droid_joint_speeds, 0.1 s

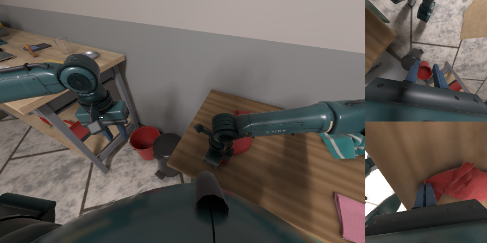R joints 87 25 -110 115 -106 76 26, 363 -72 817, 7 -5 -100, 91 -40 9, 3. L joints 93 69 -91 132 93 -91 79, 334 252 948, 0 0 -100, -27 96 0, 34. Torso joints 367. Base. Camera 109 11 1294, 67 10 -74, 15 -99 0

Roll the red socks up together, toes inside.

[0.01, 0.03, -0.01, -0.07, -0.03, 0.00, -0.07, 1.00, 0.00, -0.02, 0.00, -0.01, 0.00, 0.00, 0.00, 0.69, 0.000, 0.000, 0.000, 0.00]
